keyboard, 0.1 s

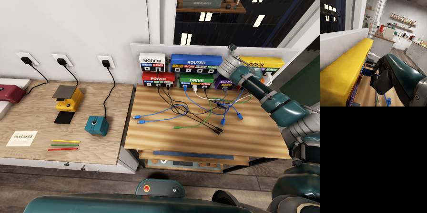R 441 487 476, 35 87 35, 94 -31 -16, 0, tips 15 37 107, 19 52 108, 7 45 63, -10 43 55, -22 42 51. Base. Head 3 57. Camera 665, 0 84 54, 100 0 0

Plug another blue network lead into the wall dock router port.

> index 0 -1 0
